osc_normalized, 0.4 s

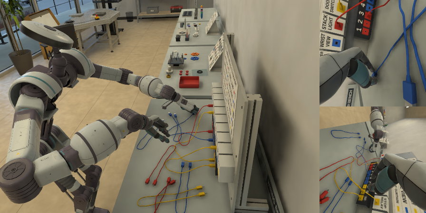R 686 -204 1081, 64 4 -77, 1 100 6, 8, tips 21 38 153, 23 79 155, 8 54 93. L 803 368 870, 36 53 -77, -86 51 -6, 9, tips 21 -38 154, 24 -79 155, 8 -54 93. Base. Camera 837 -1181 1830, -15 85 -50, 99 14 -6

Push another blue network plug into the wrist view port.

[0.000, 0.000, 0.000, 0.000, 0.000, 0.000, 0.86, 0.000, 0.000, 0.000, 0.000, 0.000, 0.000, 0.000, 0.000, 0.000, -0.002, -0.002, -0.003, 0.000, 0.000, 0.000, 1.00, 0.000, -0.052, 0.000, 0.006, 0.063, 0.001, 0.000, 0.000, 0.000, 0.000, 0.000, 0.000]
